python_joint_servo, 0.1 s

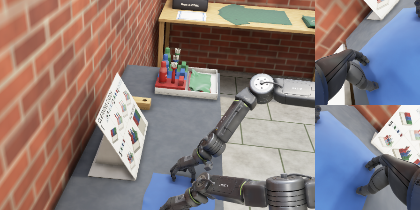R joints 89 20 -125 77 51 -44 90, 633 -110 13, 1 0 -100, 100 -8 1, 58, tips 12 4 105, 20 75 106, 6 75 105, -8 34 55, -18 33 50. L joints 87 18 -123 70 54 -39 78, 649 90 12, 1 1 -100, -100 7 -1, 58, tips 12 -4 104, 20 -75 105, 5 -74 105, -8 -34 56, -18 -33 50. Torso joints 761. Base. Camera 635 1024 996, 9 -86 -50, -99 -13 4
right.servo_j([1.556, 0.355, -2.182, 1.335, 0.888, -0.773, 1.574])
right.gripper.move(0.058)
right.move_thumb(0.012, 0.004, 0.105)
right.move_index(0.020, 0.075, 0.106)
right.move_middle(0.006, 0.075, 0.105)
right.move_ring(-0.008, 0.034, 0.055)
right.move_little(-0.018, 0.033, 0.050)
left.servo_j([1.523, 0.312, -2.144, 1.229, 0.950, -0.681, 1.357])
left.gripper.move(0.058)
left.move_thumb(0.012, -0.004, 0.104)
left.move_index(0.020, -0.075, 0.105)
left.move_middle(0.005, -0.074, 0.105)
left.move_ring(-0.008, -0.034, 0.056)
left.move_little(-0.018, -0.033, 0.050)
torso.move(0.761)
base.move(0.000, 0.000, 0.000)

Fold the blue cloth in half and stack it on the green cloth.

right.servo_j([1.548, 0.350, -2.182, 1.321, 0.896, -0.767, 1.564])
right.move_middle(0.006, 0.075, 0.106)
right.move_ring(-0.008, 0.034, 0.056)
left.servo_j([1.514, 0.307, -2.145, 1.213, 0.957, -0.675, 1.349])
left.move_thumb(0.013, -0.004, 0.104)
left.move_middle(0.005, -0.075, 0.105)
left.move_little(-0.018, -0.033, 0.051)
